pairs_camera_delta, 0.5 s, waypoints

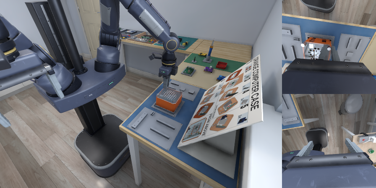R -261 29 317, 3 78 63, -62 51 -60, 110. L 136 -48 693, 3 78 62, 54 -54 65, 16. Base. Camera 484, -4 -78 -62

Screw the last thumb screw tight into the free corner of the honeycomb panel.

R: position x=+0 y=+0 z=+0 | L: position x=+1 y=+0 z=+1 rotation rx=-0.2 ry=-5.8 rz=-4.5 grip=-15 | base forward=+0 left=+0 turn_left=+0.0
